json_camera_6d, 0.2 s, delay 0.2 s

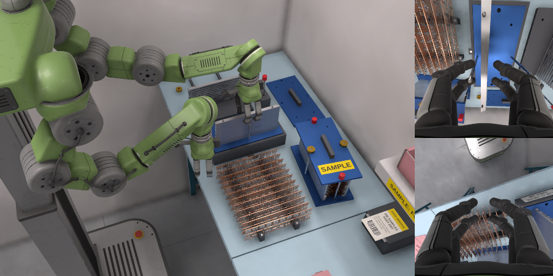R -12 93 1407, 3 66 75, -3 -75 66, 21, tips 18 -18 147, 18 18 146, -18 18 146, -18 -18 147. L 135 -81 1520, 4 66 75, -33 -70 63, 32, tips 18 24 146, 18 -24 146, -18 -24 147, -18 24 146. Base. Camera 1278, -3 -65 -76
{"right": {"position": [-0.012, 0.093, 1.407], "rotation": [-0.999, 0.039, 0.004, -0.026, -0.752, 0.659], "gripper": 0.021, "thumb": [0.018, -0.018, 0.147], "index": [0.018, 0.018, 0.146], "middle": [-0.018, 0.018, 0.146], "ring": [-0.018, -0.018, 0.147]}, "left": {"position": [0.135, -0.081, 1.520], "rotation": [-0.943, 0.274, -0.189, -0.331, -0.701, 0.632], "gripper": 0.032, "thumb": [0.018, 0.024, 0.146], "index": [0.018, -0.024, 0.146], "middle": [-0.018, -0.024, 0.147], "ring": [-0.018, 0.024, 0.146]}, "base": [0.000, 0.000, 0.000]}

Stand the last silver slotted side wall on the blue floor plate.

{"right": {"position": [-0.012, 0.094, 1.406], "rotation": [-0.999, 0.039, 0.004, -0.026, -0.751, 0.660], "gripper": 0.021, "thumb": [0.018, -0.019, 0.146], "index": [0.018, 0.019, 0.147], "middle": [-0.018, 0.019, 0.147], "ring": [-0.018, -0.019, 0.147]}, "left": {"position": [0.117, -0.145, 1.509], "rotation": [-0.943, 0.275, -0.189, -0.331, -0.701, 0.632], "gripper": 0.031, "thumb": [0.018, 0.024, 0.146], "index": [0.018, -0.025, 0.147], "middle": [-0.018, -0.024, 0.147], "ring": [-0.018, 0.024, 0.146]}, "base": [0.000, 0.000, 0.000]}
